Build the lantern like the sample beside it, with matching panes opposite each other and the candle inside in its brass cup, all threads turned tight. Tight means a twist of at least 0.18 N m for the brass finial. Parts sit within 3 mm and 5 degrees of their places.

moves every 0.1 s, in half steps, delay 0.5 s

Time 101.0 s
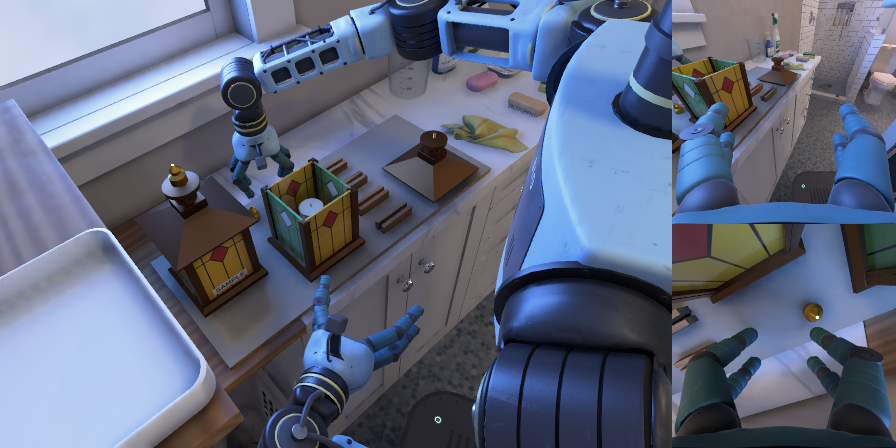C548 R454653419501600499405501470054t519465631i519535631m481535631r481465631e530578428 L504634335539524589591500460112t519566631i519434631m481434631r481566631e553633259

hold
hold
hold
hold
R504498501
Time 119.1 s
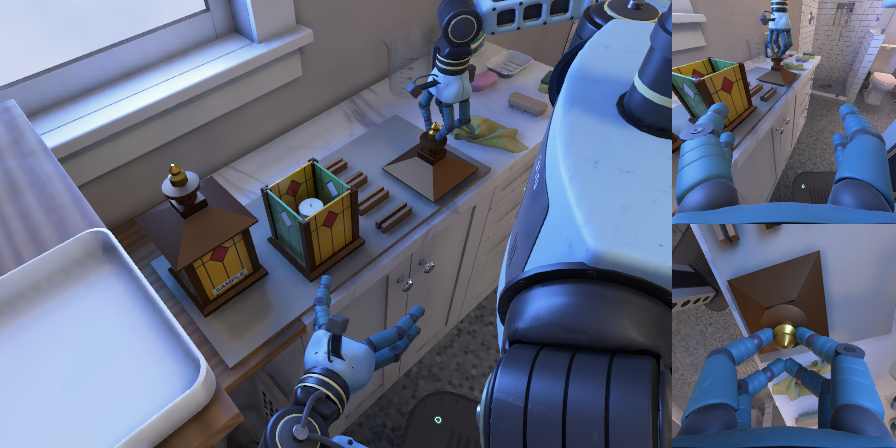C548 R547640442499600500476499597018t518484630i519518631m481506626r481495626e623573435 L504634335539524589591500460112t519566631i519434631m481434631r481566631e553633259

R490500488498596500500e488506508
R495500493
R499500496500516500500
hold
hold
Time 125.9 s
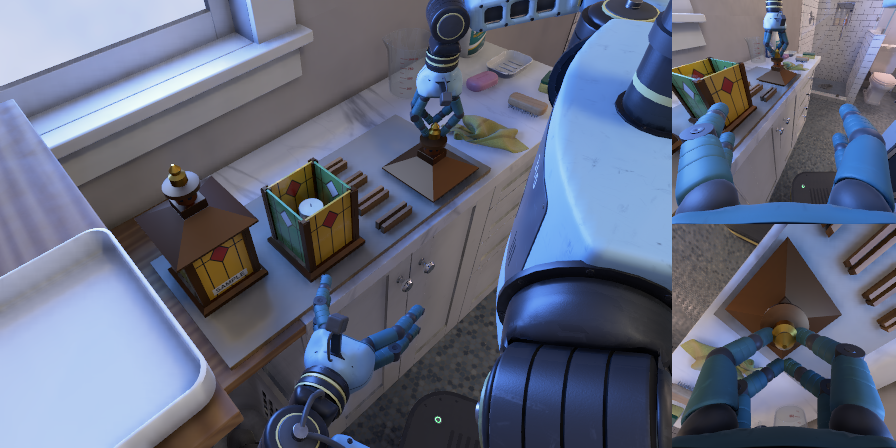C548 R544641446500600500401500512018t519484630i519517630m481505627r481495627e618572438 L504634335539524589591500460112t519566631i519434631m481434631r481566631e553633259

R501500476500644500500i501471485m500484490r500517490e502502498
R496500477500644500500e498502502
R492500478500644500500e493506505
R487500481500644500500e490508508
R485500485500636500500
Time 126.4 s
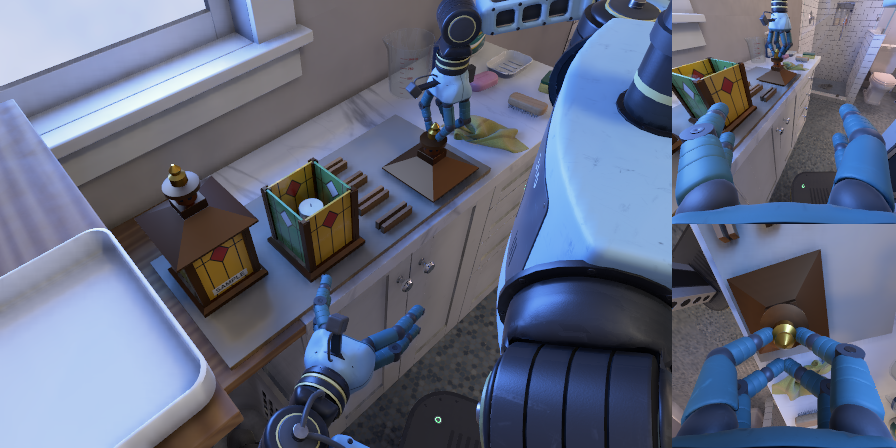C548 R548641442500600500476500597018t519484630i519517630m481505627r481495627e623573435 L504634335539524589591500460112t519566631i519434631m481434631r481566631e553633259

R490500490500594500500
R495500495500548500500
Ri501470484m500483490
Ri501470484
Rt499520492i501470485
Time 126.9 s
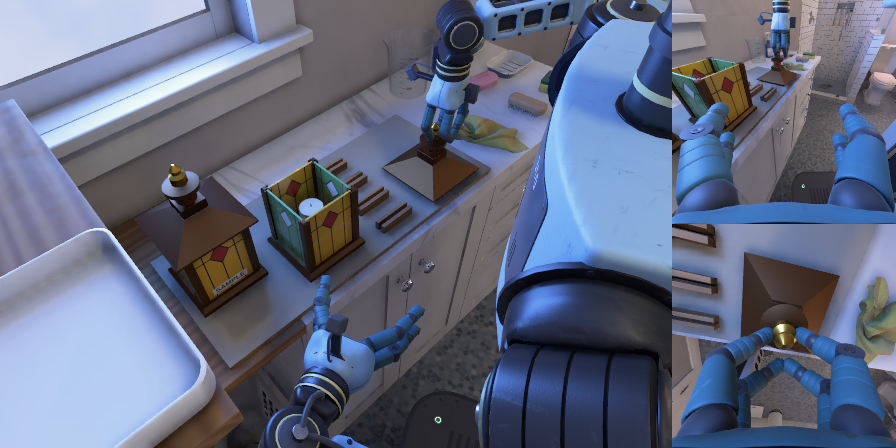C548 R546641437500600501575500566018t519484630i519517630m481505627r481495627e621574436 L504633335539524589591500460112t519566631i519434631m481434631r481566631e553633259

Rt500515494i501477490m500487493r500513493
R502496498t500505498i500492497m500496498r500505498
R502494498500492500500t501499500i500501500m500501500r500499500
R508494501500452500500t500497500i500503500m500503500r500497500
R513494507500406500500t500496500i500505500m500504500r500495500
R516496513500372500500t500493500i500508500m500513502r500488502e519500487
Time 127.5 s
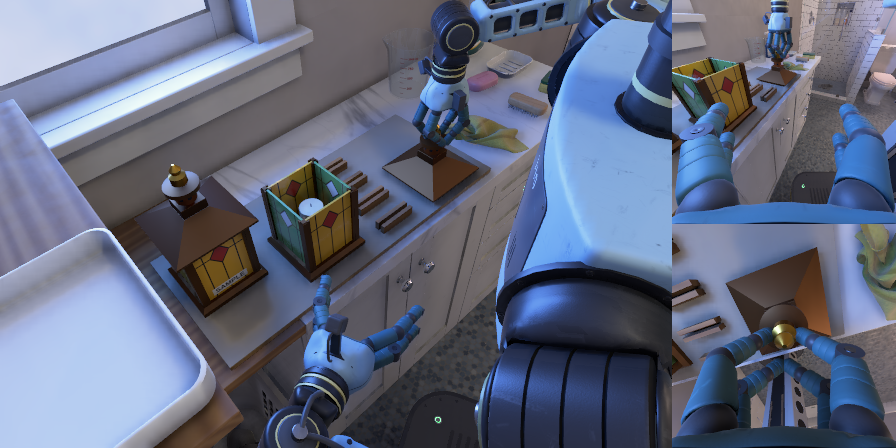C548 R545641437500600501592500539018t518483630i519518630m481505627r481494627e620574437 L504634335539524589591500460112t519566631i519434631m481434631r481566631e553633259

R513498517500360500500t500493500m500514503r500486503e514498490
R509498518500358500500t500497500i500502500m500513503r500488503e509500494
R505500519500358500500m500508502r500492502e502496498
R500500520500356500500e500494502
R494498519500356500500m500503501r500497501e491498506
R490498519502356500500
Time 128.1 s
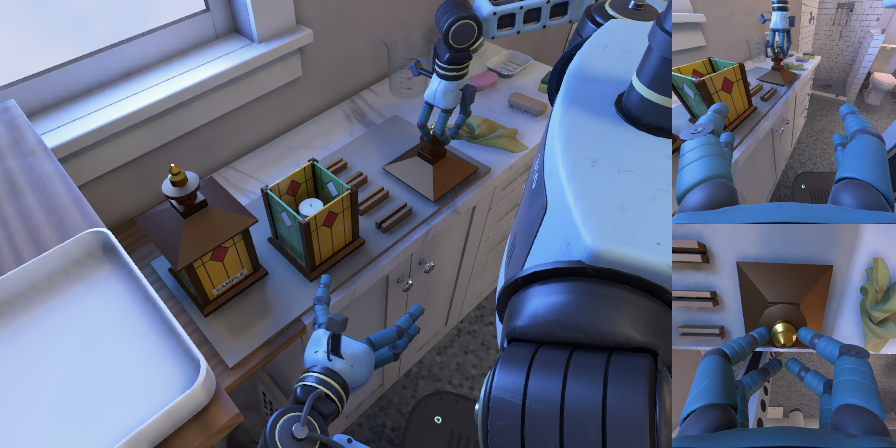C548 R547640438500600500565500576029t519478631i519523631m481511628r481489628e622574436 L504633335539524589591500460112t519566631i519434631m481434631r481566631e553633259

R485498515502356500500
R482498511502356500500
R478498506500356500500e477496516
R479500502500356498500e481500515
R478498498502356500500e479498514
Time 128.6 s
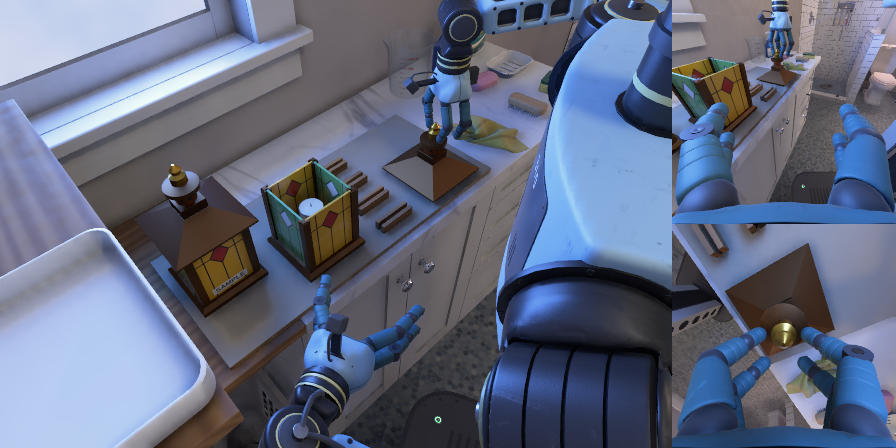C548 R547640443500600500462500593035t519474631i519525631m481524631r481476631e622573435 L504633335539524589591500460112t519566631i519434631m481434631r481566631e553633259

R479498492502358500500e479498512
R480498488500358500500e479498512
R483498483500358500500e482498511
R485500481500356500500e486496510
R490500478502356500500e491496506
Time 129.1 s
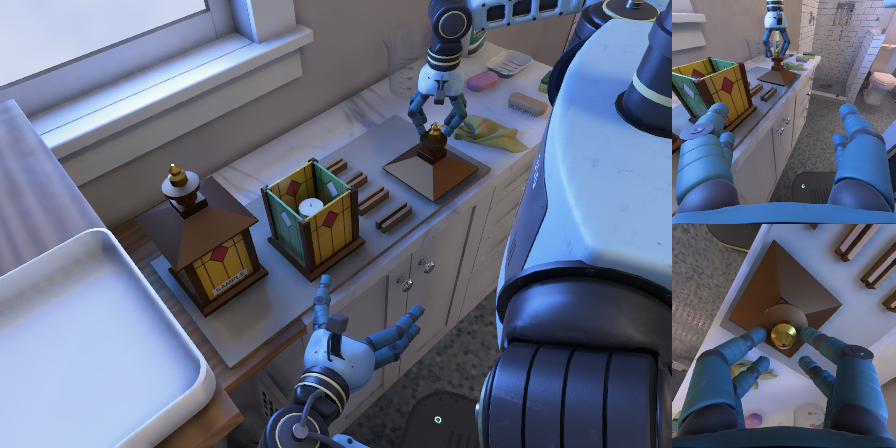C548 R543640446500600500400500508035t519474631i519525631m481525631r481475631e618572438 L504633335539524589591500460112t519566631i519434631m481434631r481566631e553633259

R495498475502356500500e495498503
R501498474502358500500
R507498475500358500500
R510498478500358500500
R514498478500356498500e512502492
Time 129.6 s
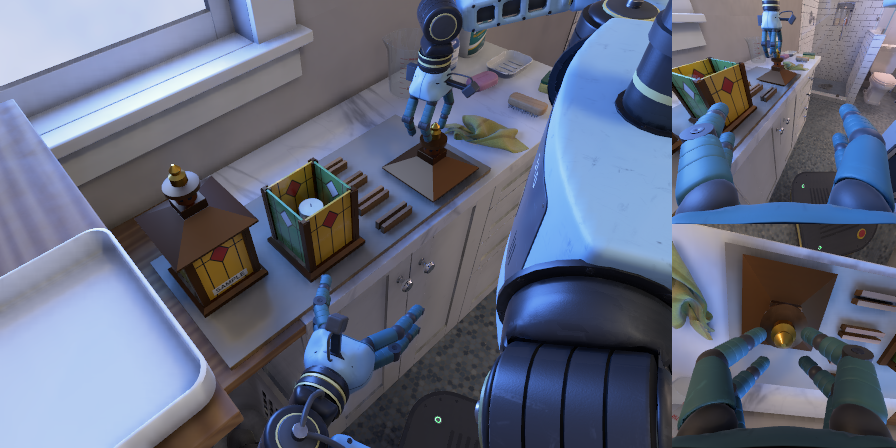C548 R539640443500600500447500415035t519474631i519525631m481525631r481475631e614571441 L504634335539524589591500460112t519566631i519434631m481434631r481566631e553633259

R517498483502356500500e516504489
R519500487502364500500e519504487
R514500492500406500500
R507498495500452500500
R503498496
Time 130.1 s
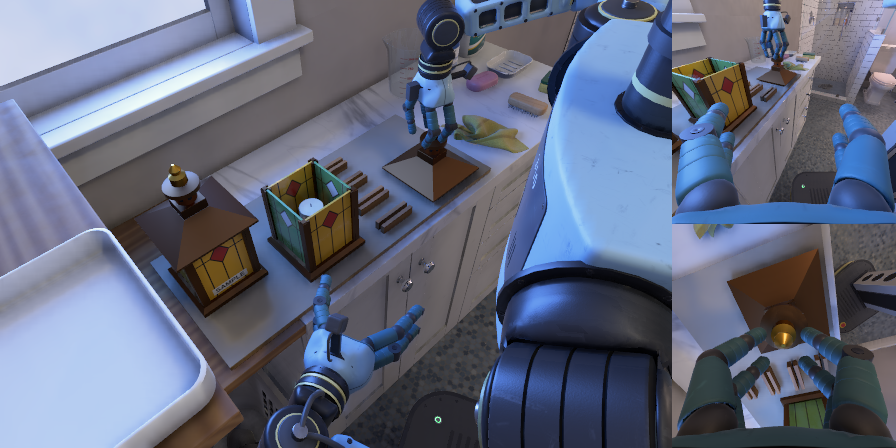C548 R539640439500600500551500414035t519474631i519525631m481525631r481475631e614570441 L504634335539524589591500460112t519566631i519434631m481434631r481566631e553633259

hold
hold
R500500498t500505500i500495500m500494500r500506500
R500502498500500498500t500511500i500489500m500489500r500511500
Rt500511500i500489500
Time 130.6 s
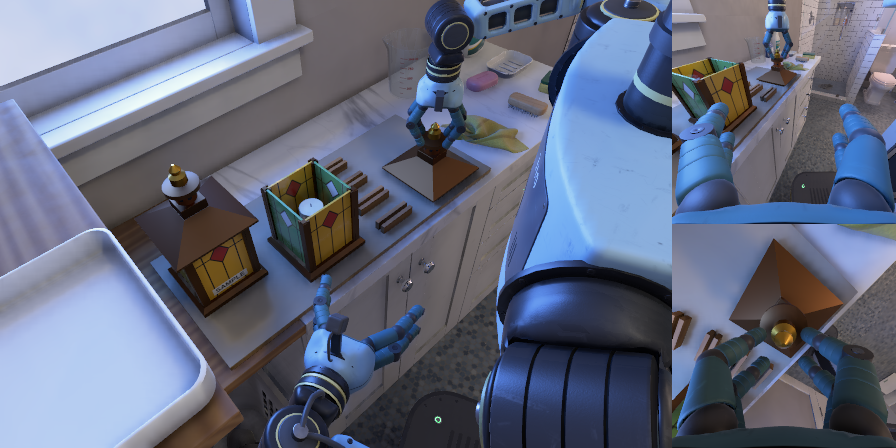C548 R542640436499600500598501483035t519474631i519525631m481525631r481475631e617571439 L504633335539524589591500460112t519566631i519434631m481434631r481566631e553633259

Rt500505499i500492498m500491497r500509497
Rt500510495i500482492m500483492r500517492
R502500498t500517491i500471485m500475486r500525486
Rt500518492i500471485
R500498498500508500500t500520492i500469485m500482490r500518490
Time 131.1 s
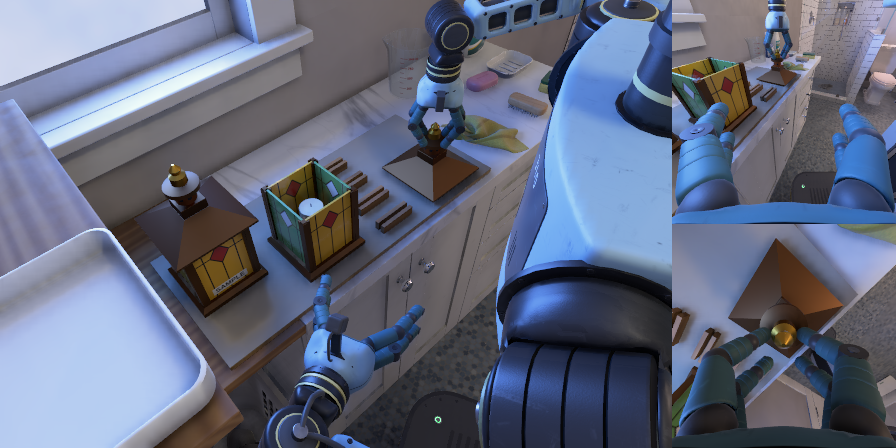C548 R542640436500600500599500483023t519481631i519520631m481518631r481482631e617571439 L504634335539524589591500460112t519566631i519434631m481434631r481566631e553633259

R494500501500548500500
R487502504500594500500
R484502509500628500500
R483502513500640500500
R486500518502644500500e487504506
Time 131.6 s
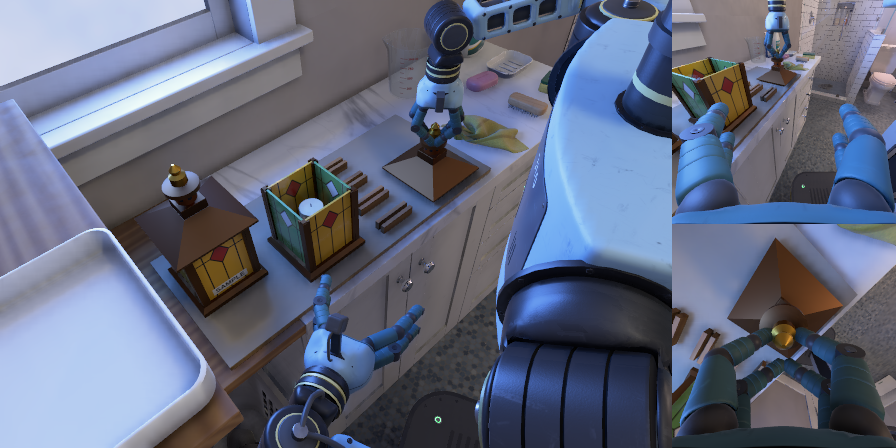C548 R542641437500600500599500483019t519482630i519517630m481505626r481495626e617571439 L504634335539524589591500460112t519566631i519434631m481434631r481566631e553633259

R492500519502644500500e493508503
R496500522502644502500
R502502521500644502500
R507502520500644500500
R511502518500644500500
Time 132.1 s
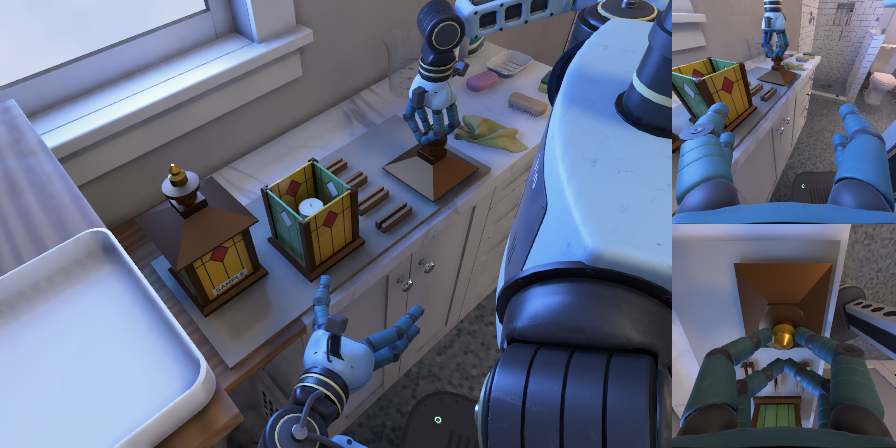C548 R539641438501600500558499418018t519482630i519517630m481505627r481495627e614570441 L504634335539524589591500460112t519566631i519434631m481434631r481566631e553633259

R515500515502644500500e514502490
R520500512502642500500e519508487
R523500508502642500500e523508486
R524502502500644500500e521506486
R525502497500644500500e521502486
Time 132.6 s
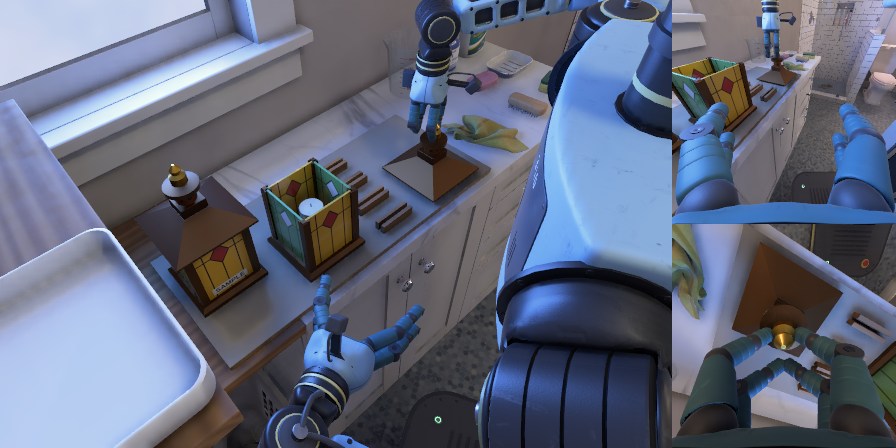C548 R539641443500600499453500412018t519483630i519517631m481505627r481495627e613571441 L504634335539524589591500460112t519566631i519434631m481434631r481566631e553633259

R524500492500644500500e523504484
R521500488500642500500e521502486
R519502483500642500500e519504485
R516502481500644500500e512504488
R510500478500644498500e512506492
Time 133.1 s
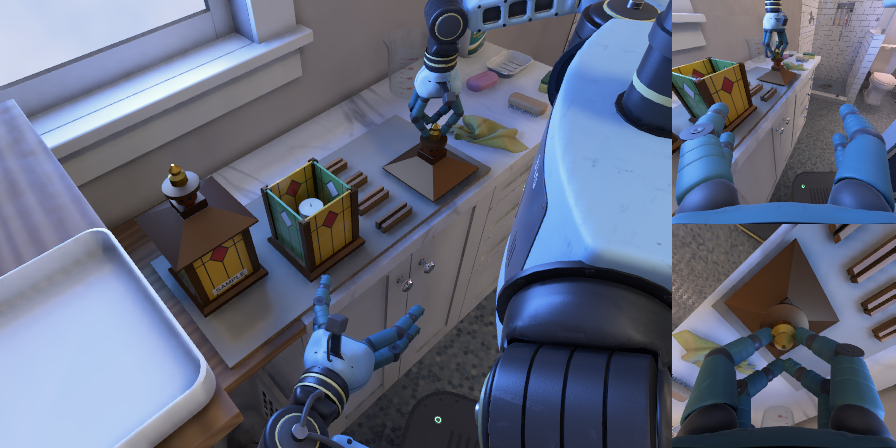C548 R544641446500600500401500512018t519483630i519517631m481505627r481495627e618572438 L504633335539524589591500460112t519566631i519434631m481434631r481566631e553633259

R507500475500644498500e507504495
R501502476500644500500e502502498
R497502475500644500500e498502502
R492502476500642500500e493506505
R488500479500642500500e488508508
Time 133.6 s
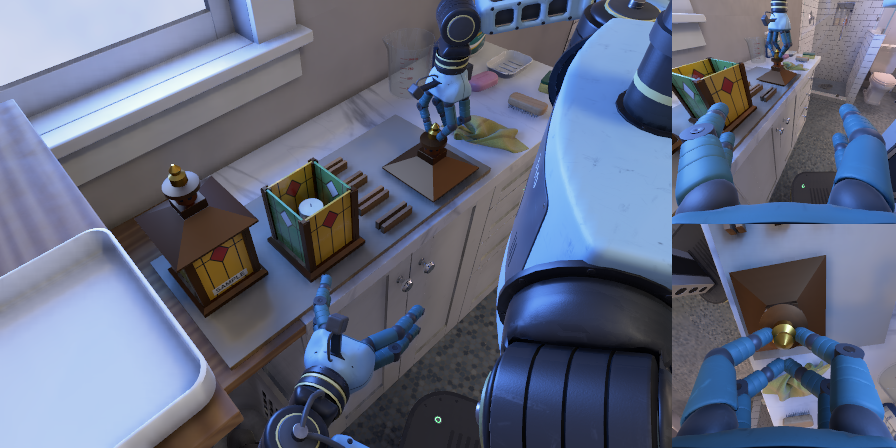C548 R547641443500600500456500590018t519483630i519517631m481505627r481495627e622573436 L504633335539524589591500460112t519566631i519434631m481434631r481566631e553633259

R485500483500636500500
R488502490500596500500
hold
Ri500470484
R500500498
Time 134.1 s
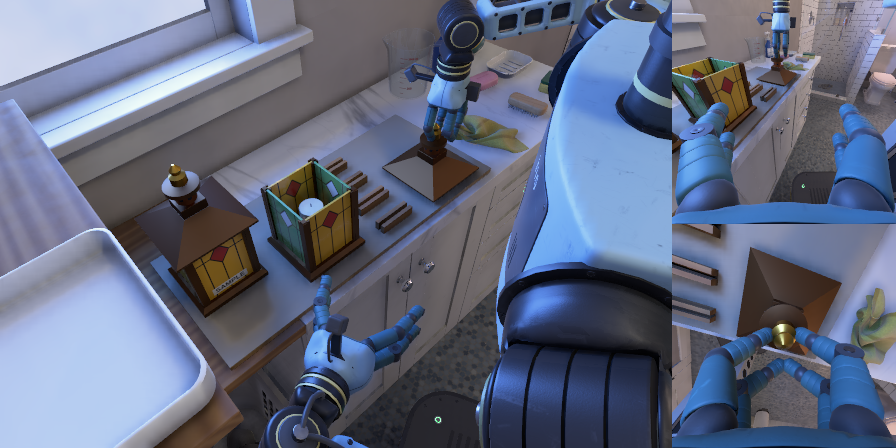C548 R547641438500600500559500580018t519483630i519517631m481505627r481495627e622574435 L504633335539524589591500460112t519566631i519434631m481434631r481566631e553633259

R500500498498500500500
hold
hold
R500498498t500515495i500476489m500486493r500514493
R502494498500492500500t500505498i500492497m500495498r500505498
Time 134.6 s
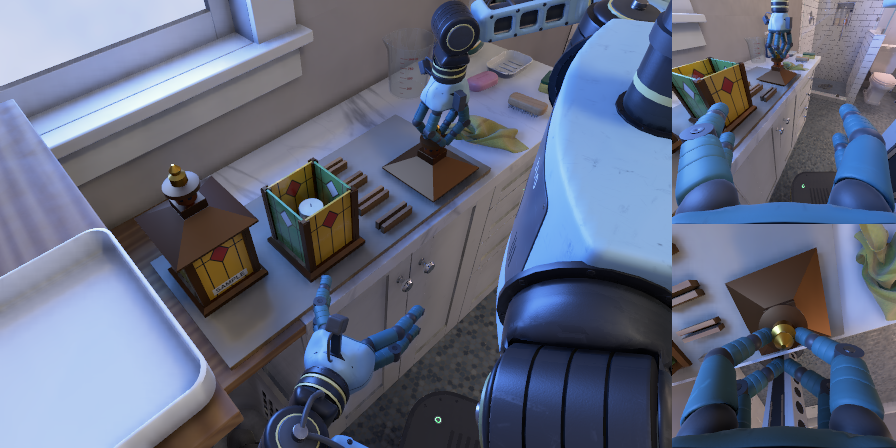C548 R545641437500600501592500539018t519483630i519517631m481505627r481495627e620574437 L504634335539524589591500460112t519566631i519434631m481434631r481566631e553633259

R508494501500452500500t500499500i500501500m500501500r500499500
R513496507500406500500t500497500i500503500m500503500r500497500
R514496511500374500500t500496500i500505500m500505500r500495500e516502489
R514498515500362500500t500493500i500506500m500513502r500487502
R509498518500360500500t500495500m500514503r500486503
R504500521500358500500t500498501i500503500m500512503r500488503
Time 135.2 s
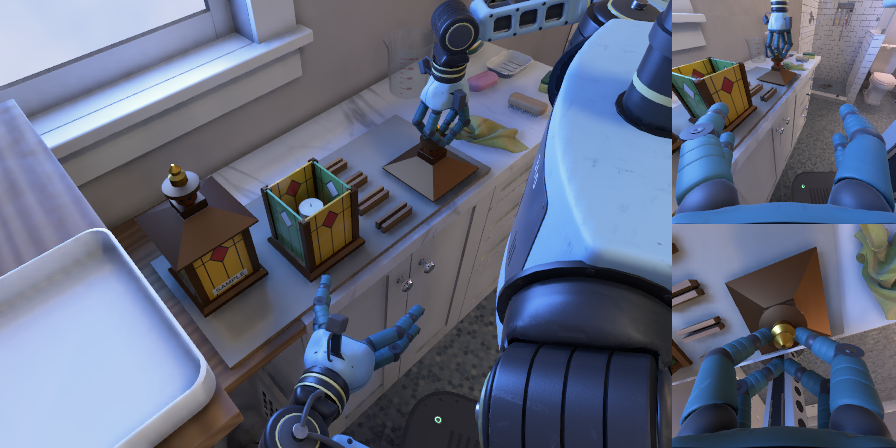C548 R545641437500600500591500542020t519481630i519518631m481506627r481494627e620574437 L504634335539524589591500460112t519566631i519434631m481434631r481566631e553633259

R500500520500358500500i500501500m500508502r500492502e498496502
R496498520500358500500e497498504
R491498517500360500500e488502508
R487498516500360500500e486496512
R483498513500360500500r500499500e483496513
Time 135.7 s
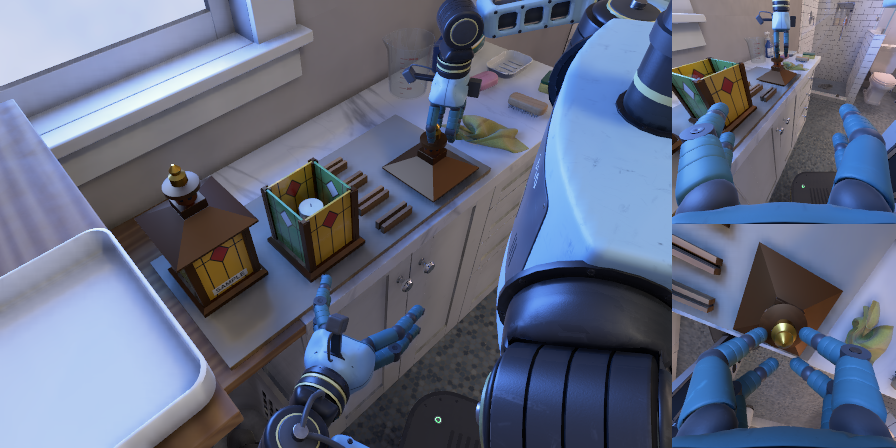C548 R548640440500600500528500596034t519474630i519524631m481517629r481483629e622573435 L504633335539524589591500460112t519566631i519434631m481434631r481566631e553633259

R480498508500358500500e481494515
R479498502500358500500e479498514
R478500498500358500500
R479500494500360500500
R480498488500360500500
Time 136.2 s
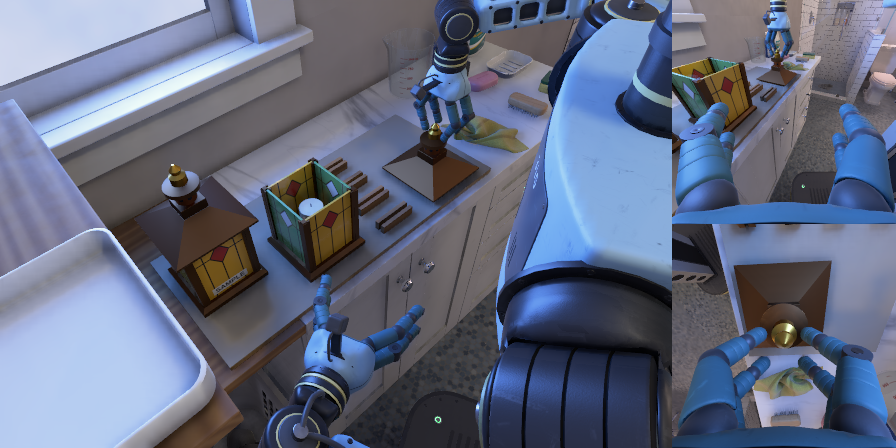C548 R546640444500600500429500570035t519475631i519525631m481524631r481476631e621573436 L504634335539524589591500460112t519566631i519434631m481434631r481566631e553633259

R481498484500360500500
R485498481500358500500
R490498478500358500500e491502502
R494498477500358500500e495504503
R499498475500360500500e500504500
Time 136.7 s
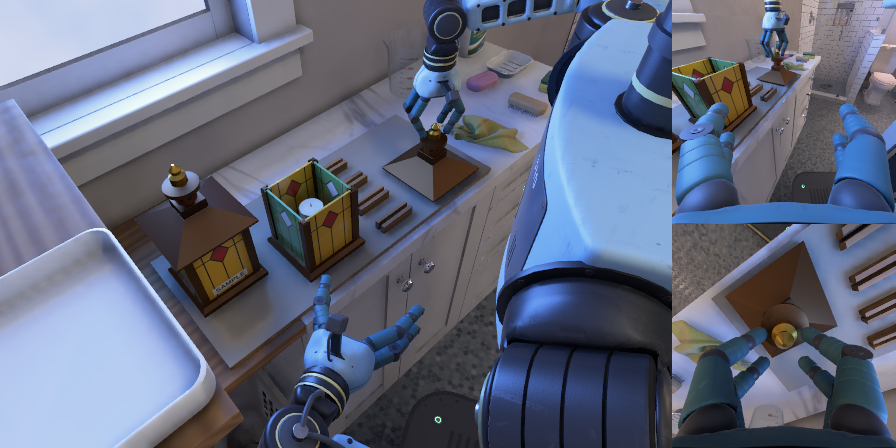C548 R542640446500600500405500470035t519475631i519525631m481524631r481475631e616572440 L504634335539524589591500460112t519566631i519434631m481434631r481566631e553633259

R503500474500360500500
R509498475500360500500
R512498478500360500500
R515498483500360500500
R517500485500368500500e518500489
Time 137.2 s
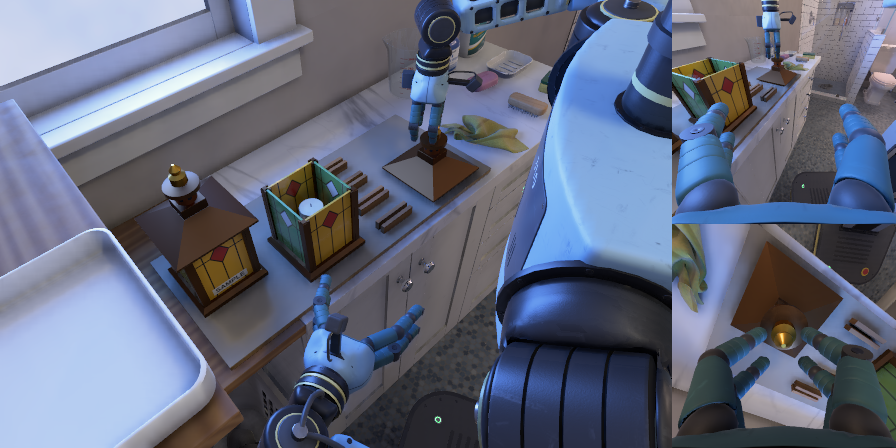C548 R538640442500600500482500402035t519475631i519525631m481524631r481475631e613571441 L504633335539524589591500460112t519566631i519434631m481434631r481566631e553633259

R514500490500406500500e514504490
hold
hold
hold
hold
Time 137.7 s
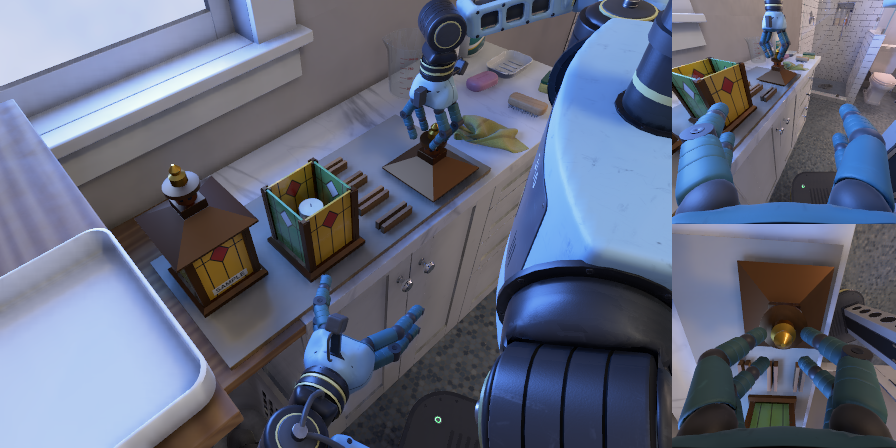C548 R540640437500600500578500437035t519475631i519525631m481524631r481475631e615571441 L504634335539524589591500460112t519566631i519434631m481434631r481566631e553633259

Rt500507500i500494500m500495500r500505500
R500500498t500504500i500497500m500497500r500502500
Rt500509497i500487496m500487496r500513496
Rt500506499i500495500m500495500r500504500
Rt500500501r500503501
Rt500498501i500503501m500499502r500501502
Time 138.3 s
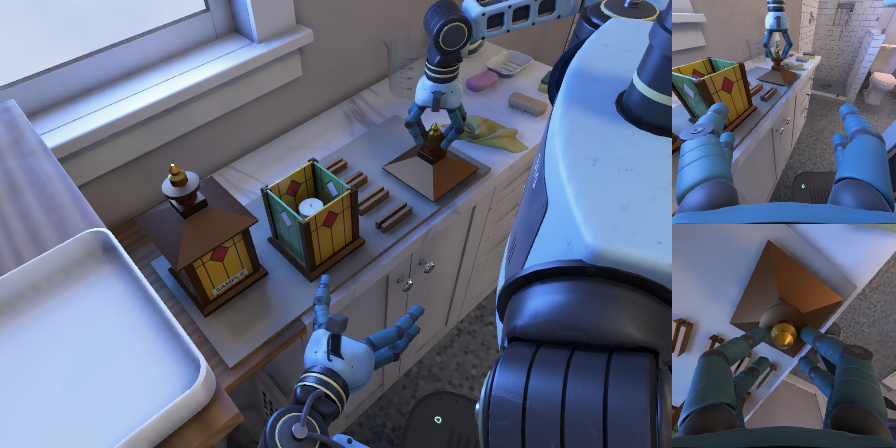C548 R542640437500600500596500474035t519475631i519525631m481524631r481475631e617571439 L504634335539524589591500460112t519566631i519434631m481434631r481566631e553633259

Ri500502500m500497501r500503501
R500500498500508502500t500505499i500495499m500496499r500504499
R493502503500548502500t500514495i500481493m500485493r500515493
R487502506500594500500t500521492i500471487m500476487r500525487
R484502511498626500500t500522490i500469484m500476486r500525486
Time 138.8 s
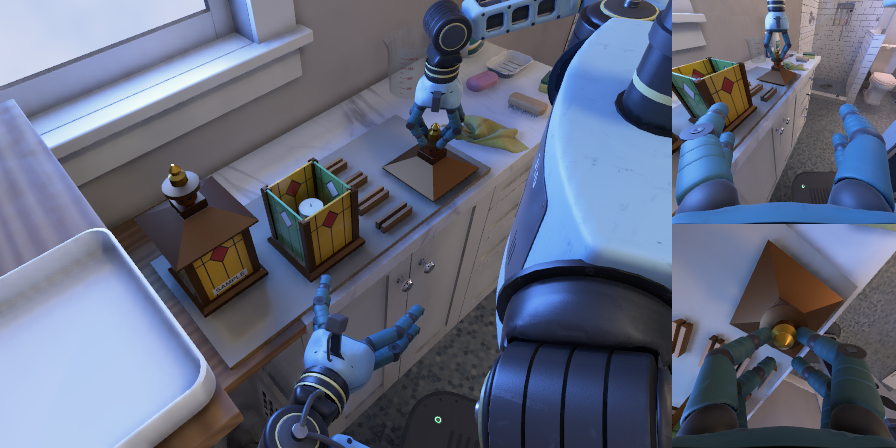C548 R542640437500600500596500473023t519480631i519520631m481516630r481483631e616571439 L504634335539524589591500460112t519566631i519434631m481434631r481566631e553633259

R485500514500638500500i500469484r500519489
R491500517500642500500t500520491m500482490r500518490e491504504
R494500519500642500500i500470485m500483490r500517490e493504503
R498500520500644500500e500506500
R502500521500644500500e502504498
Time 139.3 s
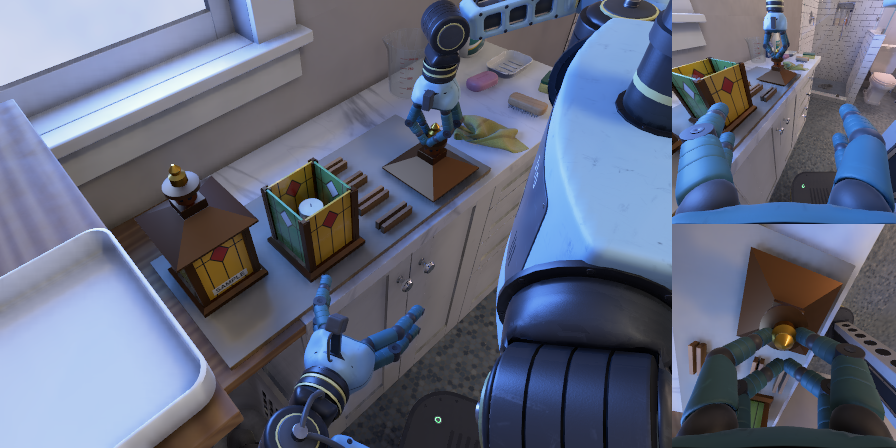C548 R540641437500600500581500442018t519483631i519518630m481505627r481494627e616571440 L504634335539524589591500460112t519566631i519434631m481434631r481566631e553633259

R509500518500642500500e507504495
R513500517500642500500t500519492i500471486m500484491r500516491e512504492
R516500513500642500500
R519500510500636500500
R513500507500594500500
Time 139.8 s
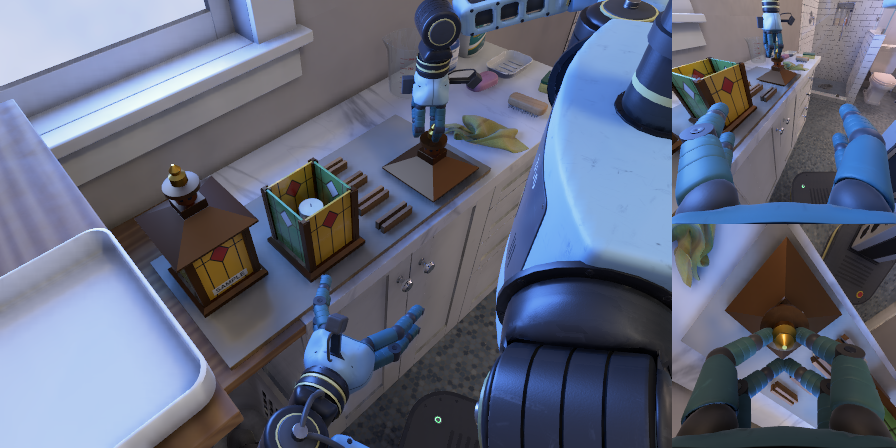C548 R539641442500600500476499403018t518484630i519518630m481505627r481495627e613571441 L504634335539524589591500460112t519566631i519434631m481434631r481566631e553633259

R506500501500548500500
Rt500518492
hold
hold
R500478500
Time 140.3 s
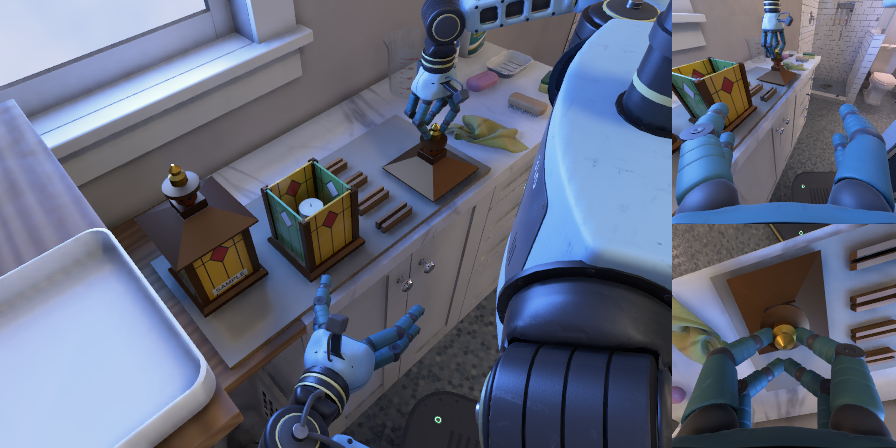C548 R542641446500600499405499469018t518484630i519518631m481505627r481495627e617572439 L504633335539524589591500460112t519566631i519434631m481434631r481566631e553633259

R500454500
R500424498
R501406496
R501390496e500504500
R499384496e493506505
R497384493
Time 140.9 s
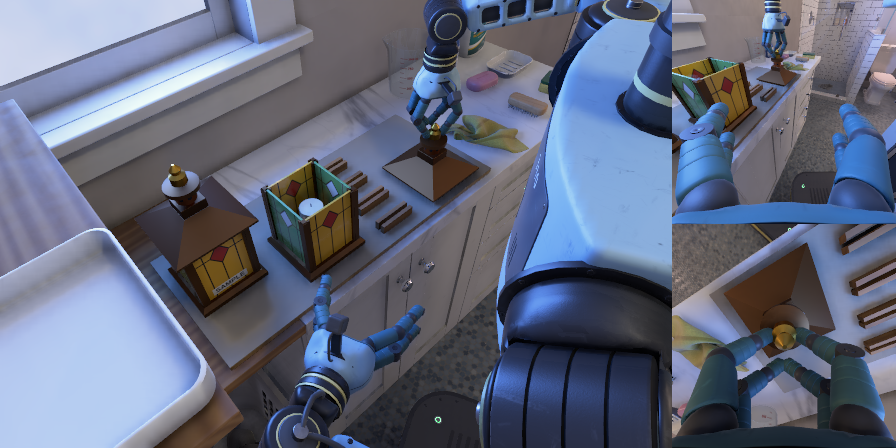C548 R542641446499600499403499475018t518484630i519518631m481505627r481495627e617572439 L504634335539524589591500460112t519566631i519434631m481434631r481566631e553633259

R490388490
R474400477500500498500
R454414463
R435440447
R422464437
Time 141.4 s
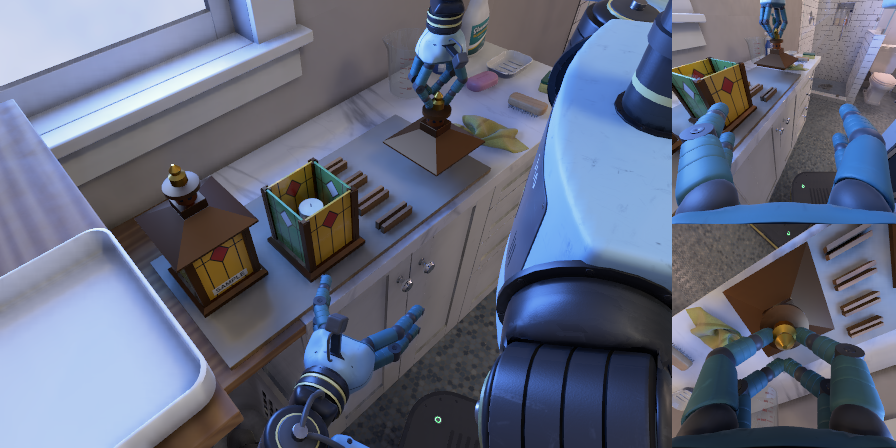C548 R542621446499600500403499475018t518484630i519518631m481505627r481495627e618572439 L504634335539524589591500460112t519566631i519434631m481434631r481566631e553633259

R415484431
R416494429
R416500429
R416500429
R414500427e398472503
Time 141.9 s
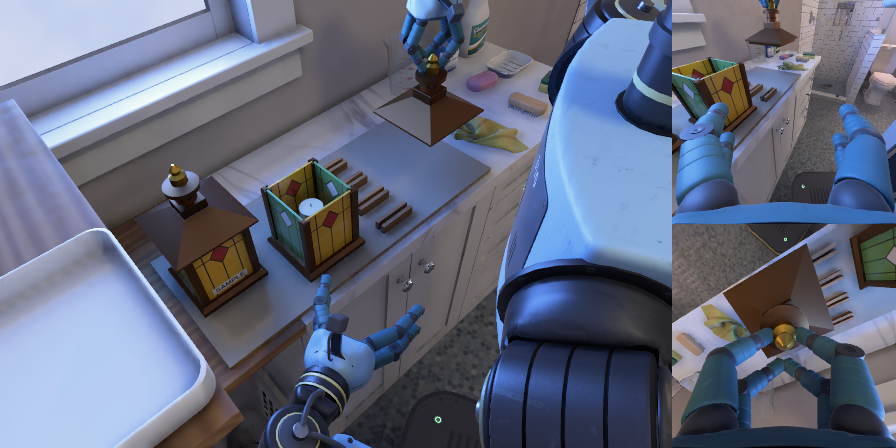C548 R535601441500600500403500475018t518484630i519518631m481505627r481495627e607568444 L504633335539524589591500460112t519566631i519434631m481434631r481566631e553633259

R414498427
R414498429
R414498429t500517493i499471485m500485491r500515491
R414500429
R416500429
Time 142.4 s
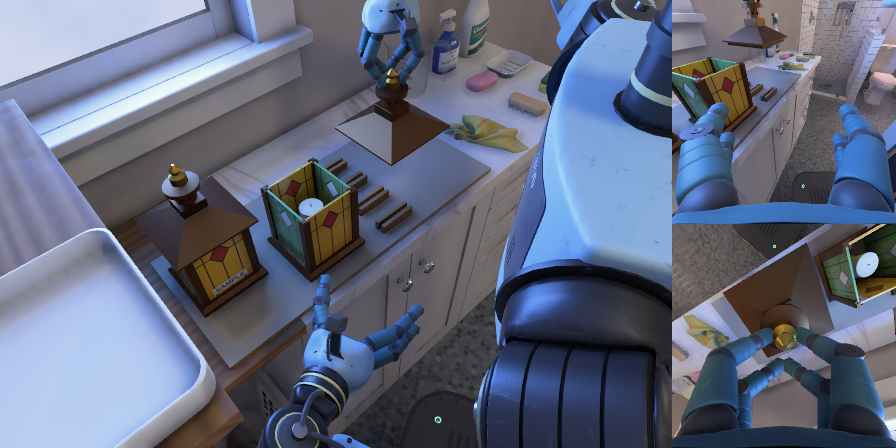C548 R516599426501600500403501475018t518484630i519518631m481505627r481495627e585563450 L504634335539524589591500460112t519566631i519434631m481434631r481566631e553633259

R419498432
R424500439i499471485e418486460
R442506452i499471485e441492469
R461512468i499471485e461498478
R481508482i499471485e478502488
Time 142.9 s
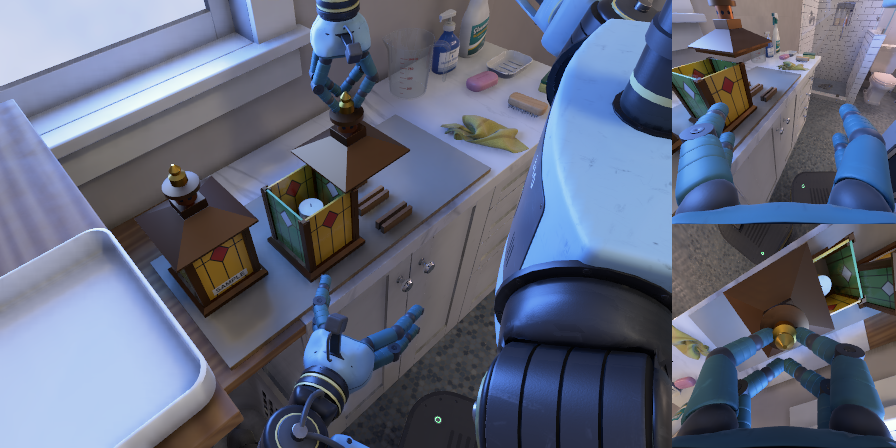C548 R496600411501600500403501475018t518484630i519518631m481505627r481495627e562558447 L504634335539524589591500460112t519566631i519434631m481434631r481566631e553633259

R493504493500498502500i498471485e494502497
Ri498471485
Ri498471485
Rt501517493i498471485
Ri498471485
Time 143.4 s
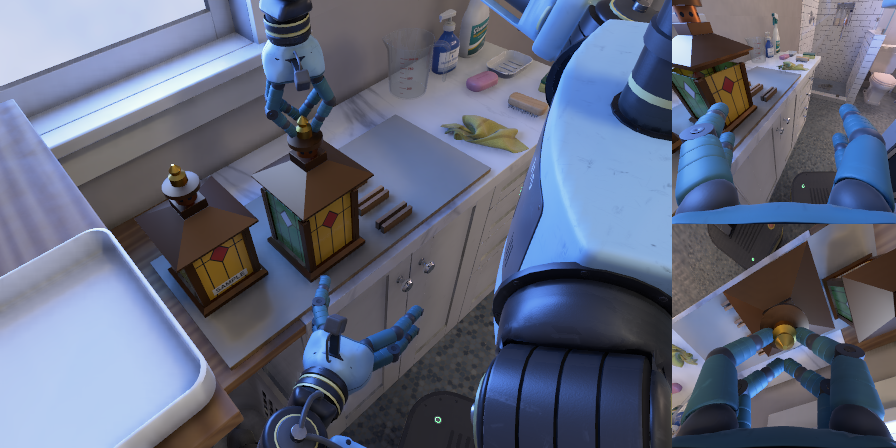C548 R481601399501600500403501475018t518484630i519518631m481505627r481495627e545556439 L504634335539524589591500460112t519566631i519434631m481434631r481566631e553633259

Ri498471485
R504496499498500500500i498471485
Ri498471485
Ri498471485
Ri498471485
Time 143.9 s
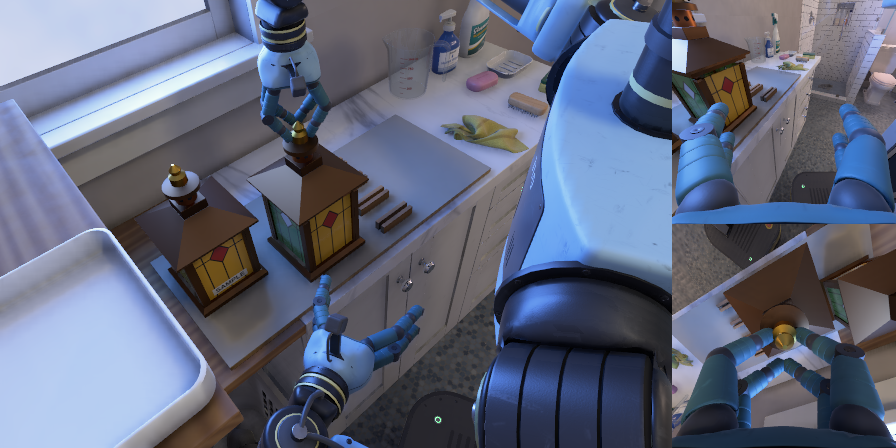C548 R480602398500600500403500474018t518484630i519518631m481505627r481495627e544556439 L504634335539524589591500460112t519566631i519434631m481434631r481566631e553633259

Ri498471485
Ri498471485
Ri498471485
R502496498500498500500i499471485
R502498500500494500500i499471485
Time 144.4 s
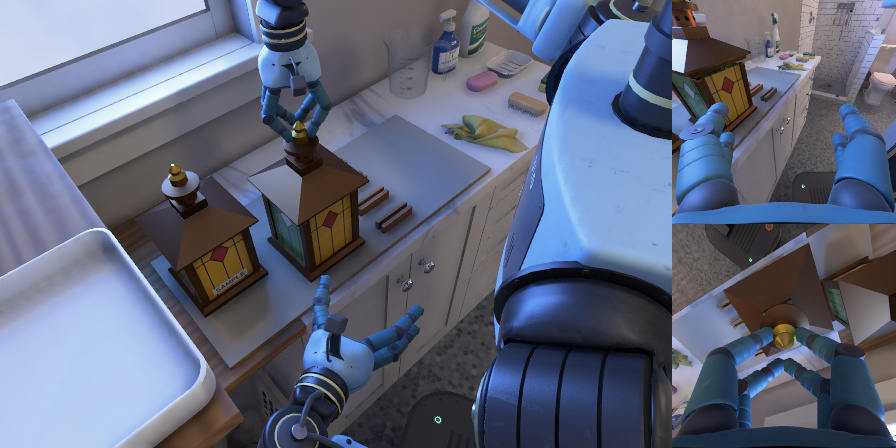C548 R480602398500600499403500474018t519483630i519518631m481505627r481495627e544556439 L504634335539524589591500460112t519566631i519434631m481434631r481566631e553633259

R502502500500494500500i499470485
R502506498i499470485
R502508498i499470485
R502508498i499471485r500515492
R502508498
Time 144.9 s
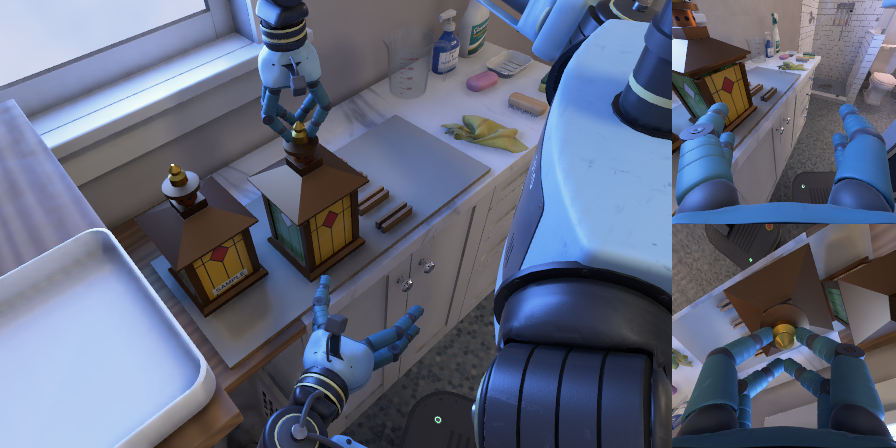C548 R480602398500600500404500474018t519483630i519518631m481505627r481495627e544556439 L504634335539524589591500460112t519566631i519434631m481434631r481566631e553633259

R503508496
R505508497
R505508497
R504504499
hold
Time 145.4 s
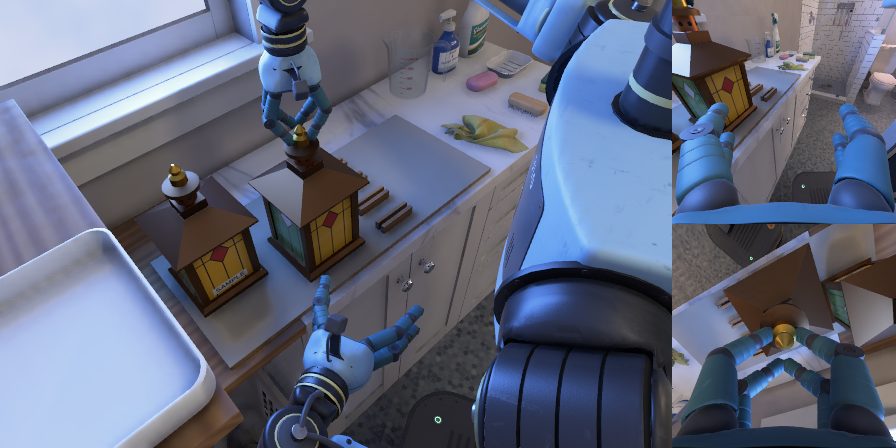C548 R480605399500600500404500471018t519483630i519518631m481505627r481494627e544558439 L504634335539524589591500460112t519566631i519434631m481434631r481566631e553633259

R502500498
hold
hold
R506500499500514500500t499522490i499464478m500478486r500522486
R508502500502528500500t499524489i499462476m500476484r500524484
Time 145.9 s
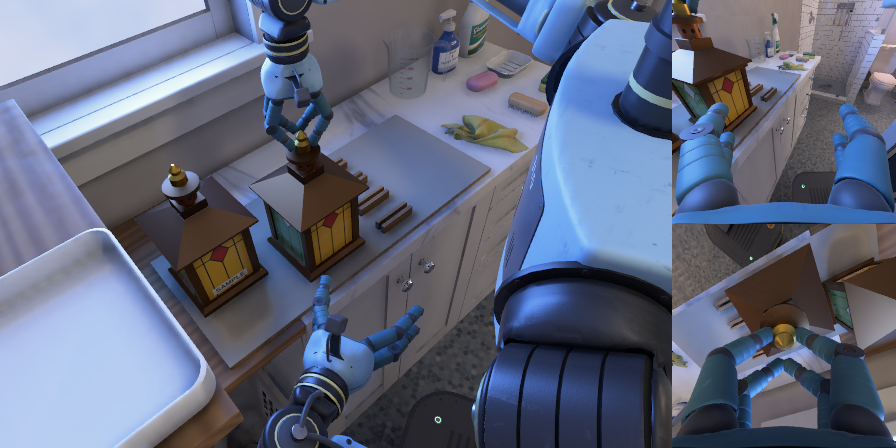C548 R480607398500600500404500472018t519483630i519517631m481505627r481494627e545558439 L504634335539524589591500460112t519566631i519434631m481434631r481566631e553633259

R510502500502540500500i499462475r500524483
R510502500500542500500i499462475
R510502500500544500500
R510502500500544500500e504492501
R510500500500544500500
R511500498500544500500
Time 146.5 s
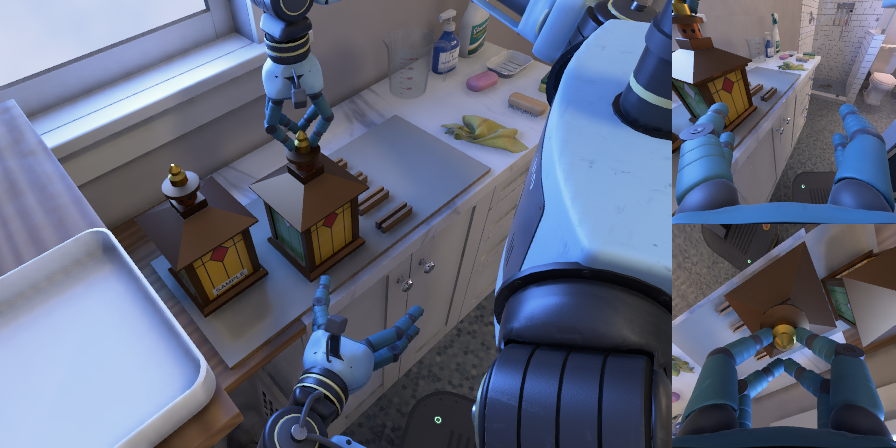C548 R481607398500600500401500485017t518484630i519517630m481505627r481495627e545558440 L504634335539524589591500460112t519566631i519434631m481434631r481566631e553633259

R511502498500544500500
R511502498500544498500
R511500498500542498500
R511500498500542500500
R511502496500544500500
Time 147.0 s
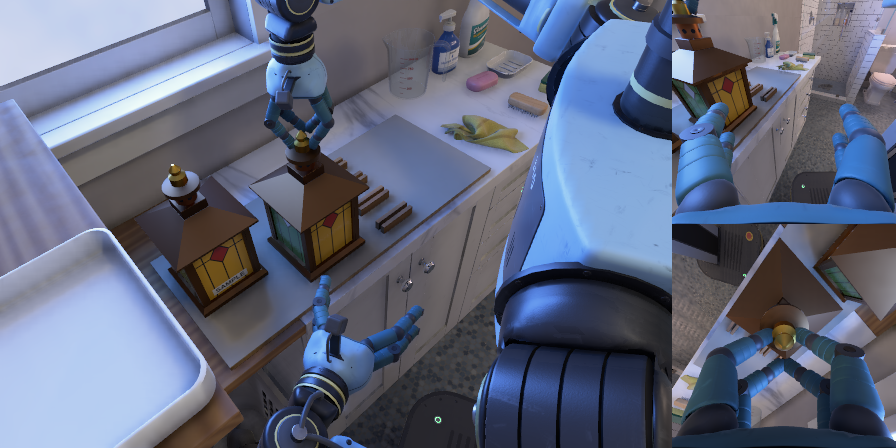C548 R482607398500600500401500515017t518484630i519517630m481505627r481495627e546558440 L504634335539524589591500460112t519566631i519434631m481434631r481566631e553633259

R511502496500544500500
R509500496500544500500t501524489i499462476
R509500496500542500500i499462476
R509502496500544500500i499462476e500492498
R509502494500544498500i499462476
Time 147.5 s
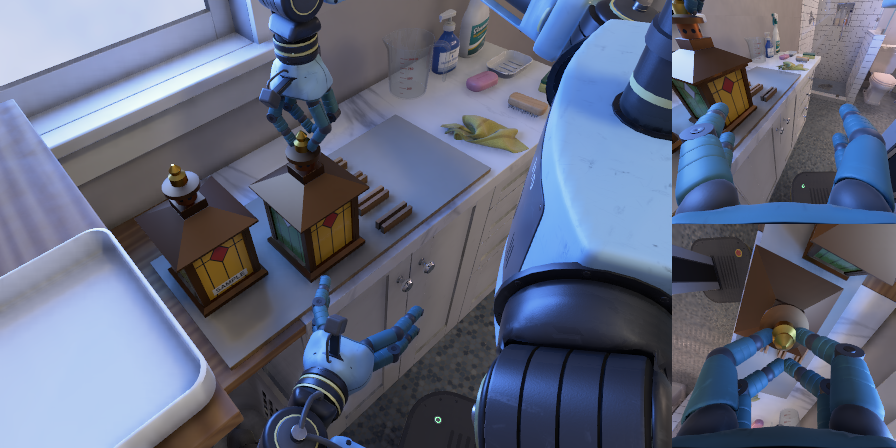C548 R484607398500600500411500546017t518484630i519517630m481505627r481495627e547557441 L504634335539524589591500460112t519566631i519434631m481434631r481566631e553633259

R507500493500544498500i499462476
R507500493500542500500i499462476
R507502493500542500500i499462476
R507502493500542500500i499462476
R505502493500534500500i499462476
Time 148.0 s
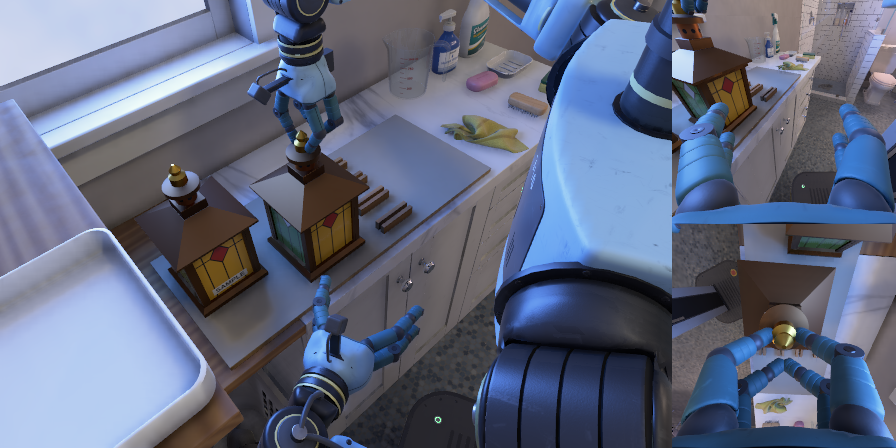C548 R485607397500600500432500573017t519484630i519517630m481505627r481495627e548557441 L504634335539524589591500460112t519566631i519434631m481434631r481566631e553633259

R505500495500524500500i498462476
R505500497500518500500i498462476
R505502497500516498500i498462476
R505502497500516498500i498462476
R505502497500514500500i498462476
